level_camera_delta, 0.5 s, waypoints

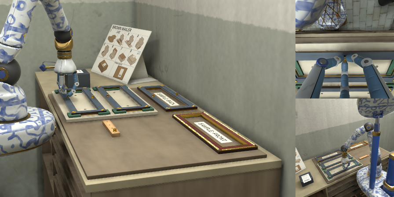R -340 485 1990, 0 100 0, 23 0 97, 7, tips 0 -10 146, 10 6 146, -11 6 146. Base. Camera 554, 0 25 97, 100 0 0

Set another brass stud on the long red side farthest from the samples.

R500509500500500501493t500511494i484493490m515492491 B500500500
